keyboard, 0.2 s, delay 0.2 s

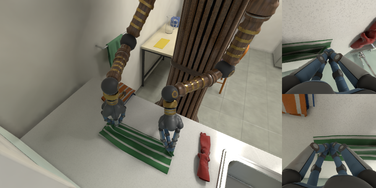R -149 745 441, -3 100 -7, 31 -6 -95, 2, tips 0 -9 179, 12 3 181, 2 12 181, -12 -2 180. L 160 742 292, 6 77 -63, 92 21 34, 3, tips 0 8 183, 9 -2 183, -1 -14 183, -8 -2 183. Camera 1701, 0 75 67, 100 0 0

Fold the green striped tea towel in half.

R> d1 f4 w4 x2 L> d1 f4 w7 k2 j1 x3
